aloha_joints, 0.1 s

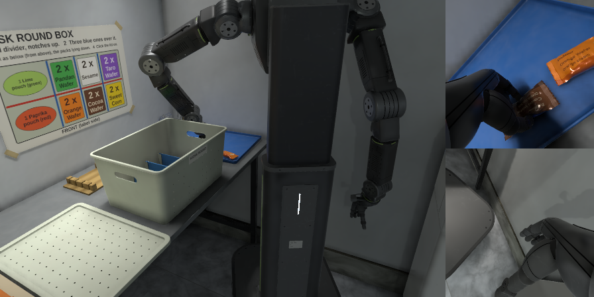R joints -42 6 5 50 -23 18 26, -40 -269 572, -21 0 -98, 98 0 -21, 81, tips 13 -10 103, 18 89 104, 3 90 105, -11 90 102, -24 88 86. L joints 32 67 -97 96 3 -15 64, 306 327 739, -15 8 -99, -86 48 17, 15, tips 13 -20 104, 13 -58 104, 5 -37 60, -8 -34 54, -18 -33 48. Torso joints 841. Base. Camera -985 233 1317, 91 1 -41, 0 -100 -3
[0.558, 1.174, -1.693, 1.667, 0.055, -0.262, 1.117, 0.18, 0.013, -0.020, 0.104, 0.013, -0.058, 0.104, 0.005, -0.037, 0.060, -0.008, -0.034, 0.054, -0.018, -0.033, 0.048, -0.733, 0.101, 0.088, 0.878, -0.405, 0.313, 0.449, 1.00, 0.013, -0.010, 0.103, 0.018, 0.089, 0.104, 0.003, 0.090, 0.105, -0.011, 0.090, 0.102, -0.024, 0.088, 0.086, 0.841, 0.000, 0.000, 0.000]

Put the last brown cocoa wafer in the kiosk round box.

[0.591, 1.194, -1.720, 1.698, 0.085, -0.275, 1.096, 0.15, 0.013, -0.022, 0.104, 0.013, -0.057, 0.104, 0.005, -0.037, 0.058, -0.009, -0.034, 0.052, -0.018, -0.033, 0.047, -0.734, 0.101, 0.088, 0.879, -0.405, 0.313, 0.449, 1.00, 0.013, -0.010, 0.103, 0.018, 0.089, 0.104, 0.003, 0.090, 0.105, -0.011, 0.090, 0.102, -0.024, 0.088, 0.086, 0.841, 0.000, 0.000, 0.000]
